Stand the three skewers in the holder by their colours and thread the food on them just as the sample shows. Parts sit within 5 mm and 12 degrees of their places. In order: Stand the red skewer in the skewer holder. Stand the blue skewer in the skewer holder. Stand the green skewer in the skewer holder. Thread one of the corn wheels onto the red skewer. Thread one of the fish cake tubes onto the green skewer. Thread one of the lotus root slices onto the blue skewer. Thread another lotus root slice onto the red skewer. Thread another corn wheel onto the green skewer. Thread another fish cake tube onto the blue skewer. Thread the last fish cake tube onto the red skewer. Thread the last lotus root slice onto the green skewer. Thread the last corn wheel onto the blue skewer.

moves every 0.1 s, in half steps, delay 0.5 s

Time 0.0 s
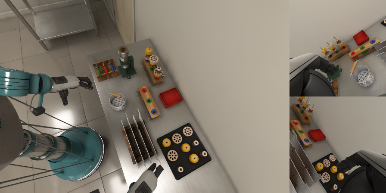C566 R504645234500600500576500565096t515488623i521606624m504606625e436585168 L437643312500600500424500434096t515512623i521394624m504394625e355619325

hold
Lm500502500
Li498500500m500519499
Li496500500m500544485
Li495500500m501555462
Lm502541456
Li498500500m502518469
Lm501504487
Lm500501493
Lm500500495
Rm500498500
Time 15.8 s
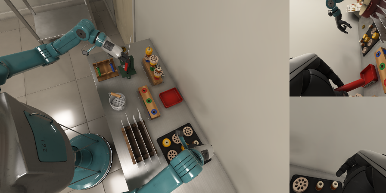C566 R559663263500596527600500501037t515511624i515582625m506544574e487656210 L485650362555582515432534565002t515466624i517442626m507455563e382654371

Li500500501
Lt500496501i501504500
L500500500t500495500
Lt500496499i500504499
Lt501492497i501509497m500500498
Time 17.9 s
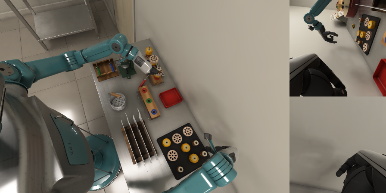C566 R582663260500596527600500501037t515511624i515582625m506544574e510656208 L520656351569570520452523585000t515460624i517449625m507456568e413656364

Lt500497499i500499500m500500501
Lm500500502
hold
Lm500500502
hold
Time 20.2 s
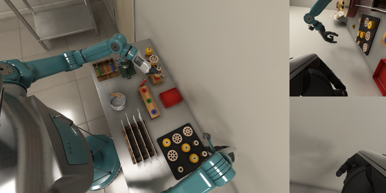C566 R582663260500596527600500501037t515511624i515582625m506544574e510656208 L520656351569570520452523584000t515462624i518451625m507456571e413656364

L470510538492484531500i498491499
L476520529492486531500t500502501
L484532521492486531500t500500501i499500500
L490540514493486529500t500499500
L496548509493486529500
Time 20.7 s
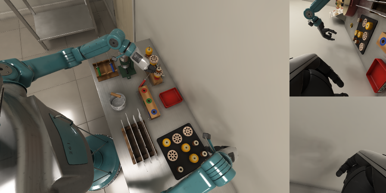C566 R582663260500596527600500501037t515511624i515582625m506544574e510656208 L515656356559578521445520581010t515472624i517437626m507456573e412653366

L498550508493486529500t500499500
L501552504493486527500t500499500
L501552504493488527500
L501552504493488527500
L501552504493486527500
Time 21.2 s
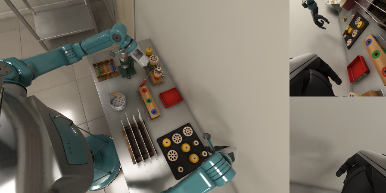C566 R582663260500596527600500501037t515511624i515582625m506544574e510656208 L509664363533592521431508572017t515476624i515431626m507456574e414649369

L501554504493486527500
L503554505493488527500
L502554507494488525500
L501550504494488523500
L499542504495490519500
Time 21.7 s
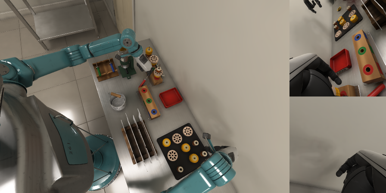C566 R582663260500596527600500501037t515511624i515582625m506544574e510656208 L508678364506598517422493563016t515475624i515431626m507456574e420647366

L501528502497492514500
L501514502498496508500t500499500
hold
hold
hold
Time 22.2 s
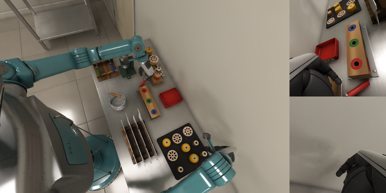C566 R582663260500596527600500501037t515511624i515582625m506544574e510656208 L507692365481598510419478555016t515475624i515431626m507456574e429645360

L498516500
L499530498500498500500
L500538498
L500538500
L500536500
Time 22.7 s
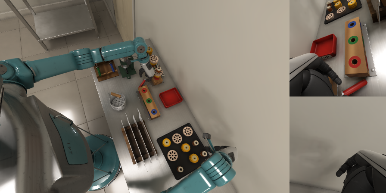C566 R582663260500596527600500501037t515511624i515582625m506544574e510656208 L507694365476597508419475553015t515474624i515431626m507456574e433644358

L500530500
L500516500
L500506500
hold
hold
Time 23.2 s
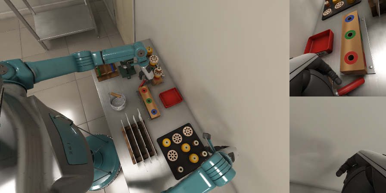C566 R582663260500596527600500501037t515511624i515582625m506544574e510656208 L507702365475597508419475552015t515474624i515431626m507456574e433646357

Lt500499500i500504499
Lt500496501i500506500
hold
Lt500496500i500504500
Lt500494500i501506500
Lt500494500i501506500
Lt500495500i501505500
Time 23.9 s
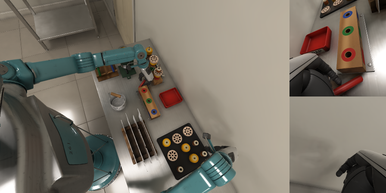C566 R582663260500596527600500501037t515511624i515582625m506544574e510656208 L507705365476597508418475552015t515474624i515432626m507456574e434647355

Lt500498499i500502499
Lt501495498i501506498m500500499
Lt501491497i501510497m500500497
L500498500t501490497i502510497
L502488499500504500500m500500497
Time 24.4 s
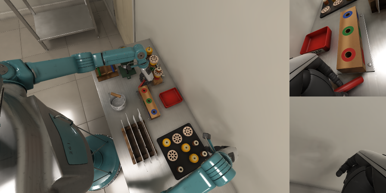C566 R582663260500596527600500501037t515511624i515582625m506544574e510656208 L507705365476597508418475552004t515467625i516440626m507456574e434647355

L506480500500508498500i502510496m500500497
L505474497500512498500m500500497
L499476498500514500500m500500497
L485480496500518502500
L473486493500520502500i500510497m500500497
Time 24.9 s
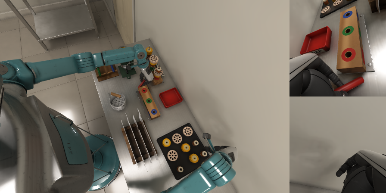C566 R582663260500596527600500501037t515511624i515582625m506544574e510656208 L507705365476597508418475552002t515466624i516442626m507456572e434647355

L465488491500522500500
L465488493500522498500m500500497
L465486491502522492500
L466484489506520485500
L468482488508518475500m500499498
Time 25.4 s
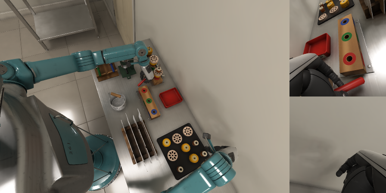C566 R582663260500596527600500501037t515511624i515582625m506544574e510656208 L507700365477597511425475561002t515466624i517442625m507456567e434645356

L474482487510516470500
L483482485510516468500
L491482485510516468500
L499482487508516467500
L505482487509516465500
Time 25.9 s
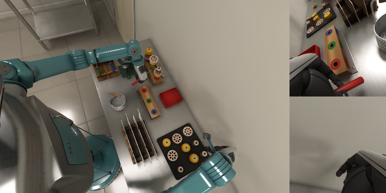C566 R582663260500596527600500501037t515511624i515582625m506544574e510656208 L498696362486597517437477574002t515466624i516442626m507456564e423650362

L511484488511514466500
L516484488510514468500
L518484488510516468500
L518486488511516466500
L516486488511516466500
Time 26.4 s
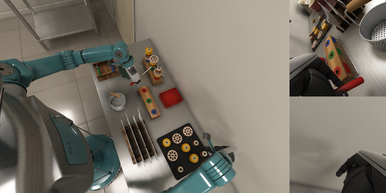C566 R582663260500596527600500501037t515511624i515582625m506544574e510656208 L496691359517595526443488581002t515466624i516442626m507455562e407656366

L516484488511514466500
L514486485510514468500
L511486482510516468500
L509486482511516466500
L507486481511516466500
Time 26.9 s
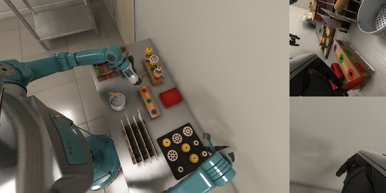C566 R582663260500596527600500501037t515511624i515582625m506544574e510656208 L501686356549582530453496588002t515466624i516442626m507455562e399660365

L507488481510516468500
L505488481510514470500
L502492484508510475500
L501494488504508483500
L501496494502504490500
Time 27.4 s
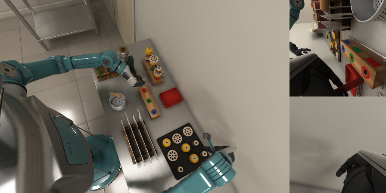C566 R582663260500596527600500501037t515511624i515582625m506544574e510656208 L505681352575560528465500594002t515466624i516442626m507455562e393664363

hold
hold
L500518498498500501500
L500536498495500503500
L500546498495500503500
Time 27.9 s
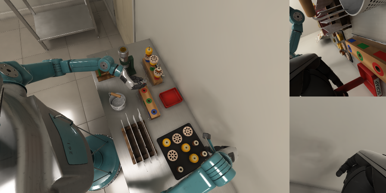C566 R582663260500596527600500501037t515511624i515582625m506544574e510656208 L507678347590537523475500597002t515466624i516442626m507455562e388667361

L500542500
L500536500500500502500
L500530500
L500530500
L500534500
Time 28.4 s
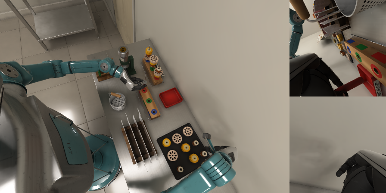C566 R582663260500596527600500501037t515511624i515582625m506544574e510656208 L507681347590537522476501597002t515466624i516442626m507455562e388668360

L500534500
L500532500
L500520500
L500508500
hold
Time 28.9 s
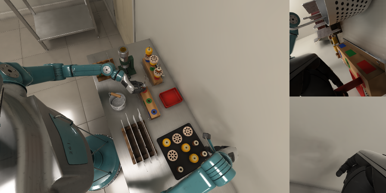C566 R582663260500596527600500501037t515511624i515582625m506544574e510656208 L507691347590538522476502597002t515466624i516442626m507455562e388670357

hold
L500498500t501493498i501507498
L500496500t500497499i500502499
Lt500501500i500499500
L500498500t500501500i500499500
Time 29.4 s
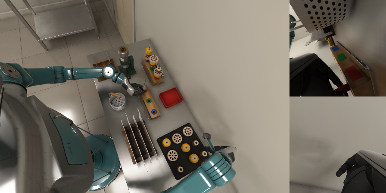C566 R582663260500596527600500501037t515511624i515582625m506544574e510656208 L507697347590538522476502597002t515466624i516442626m507455562e389672354

L500496500t500502500i500498500
L496496499t500502500i500498500
L480492497t500505500i499494500m500500502
L464484497498500501500t500506500i499493500
L458474502493498504500t500504500m500501507
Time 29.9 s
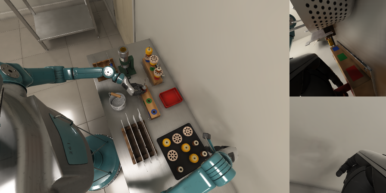C566 R582663260500596527600500501037t515511624i515582625m506544574e510656208 L507697347590538522476502597004t515467624i516441626m507455562e389672354

L460466512486492507500m500501504
L463458522477488510500m499501507
L468452529472486513500m499500505
L473450534469484515500m500500505e477464533
L473450534469484517500
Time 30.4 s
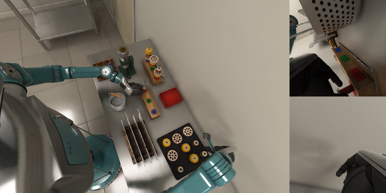C566 R582663260500596527600500501037t515511624i515582625m506544574e510656208 L503695347590539522475502597012t515472625i515435626m507455564e385671355

L472450536469484517500m500500502
L472450536467484516500
L470452536467482516500
L468456535469482515500
L464462534469484515500
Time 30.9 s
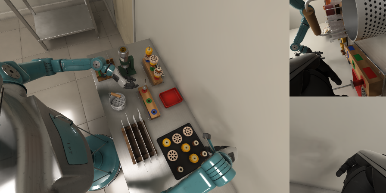C566 R582663260500596527600500501037t515511624i515582625m506544574e510656208 L493684352582552522464518592014t515474625i515432626m506457572e376664362

L462466536469484517500
L458470537469484517500
L456474536469484515500
L452478535469484515500
L449482536469484517500
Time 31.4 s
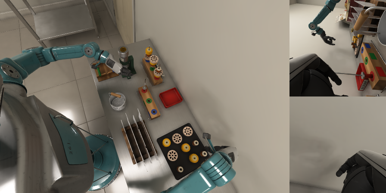C566 R582663260500596527600500501037t515511624i515582625m506544574e510656208 L485672362570569516447536577014t515474625i515432626m506457574e370654369

L449484538469482517500
L447486538469482517500
L447486536469484517500
L447486536469484517500
L450488535469484515500
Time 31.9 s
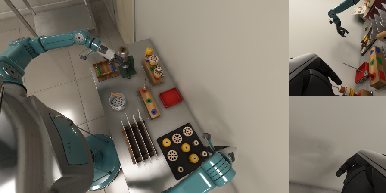C566 R582663260500596527600500501037t515511624i515582625m506544574e510656208 L473665371558582504431546556014t515474625i515432626m506457574e361644373

L452492533469484515500
L460500533469484517500e486486497
L467508531469484517500e495482503
L476520529469482517500
L485530525469482517500
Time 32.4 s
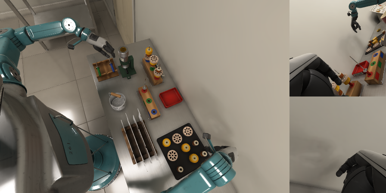C566 R582663260500596527600500501037t515511624i515582625m506544574e510656208 L459661380545588487417547530014t515474625i515432626m506457574e351634373

L495542521469484517500
L503550519469484517500
L508558518469484515500
L512562518469482515500
L514566516469482517500
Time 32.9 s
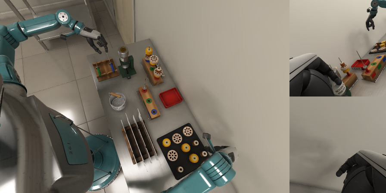C566 R582663260500596527600500501037t515511624i515582625m506544574e510656208 L449662388536588468408539504014t515474625i515432626m506457574e348630372

L515566514471484517500
L515566514471484515500
L513562514471484515500
L510548511478488513500
L507532506485492509500
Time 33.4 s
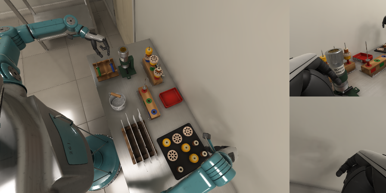C566 R582663260500596527600500501037t515511624i515582625m506544574e510656208 L449675392530580448405523481014t515474625i515432626m506457574e354634374

L503516503
hold
hold
hold
L500514500500498500500
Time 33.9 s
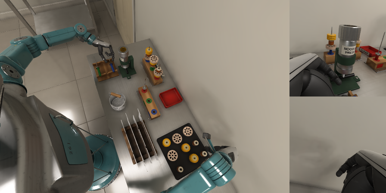C566 R582663260500596527600500501037t515511624i515582625m506544574e510656208 L453690395527569433406503465014t515474625i515432626m506457574e365645374

L500528500
L500540500
L500542500
L500538500
L500530500
L500516500
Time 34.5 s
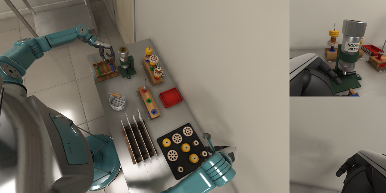C566 R582663260500596527600500501037t515511624i515582625m506544574e510656208 L453693395528567431407500463014t515474625i515432626m506457574e366647373

hold
hold
L500500500t500497500i500505500
Lt501494500i501507500
Li501507500
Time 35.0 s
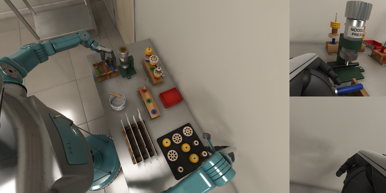C566 R582663260500596527600500501037t515511624i515582625m506544574e510656208 L453703395528567431407500462014t515474625i515432626m506457574e370652371

Lt500495500i501507500
Lt500495500i501507500
hold
Lt500498499i500504498
Lt500494498i501508497m500500499
Lt501490497i502511496m500500497
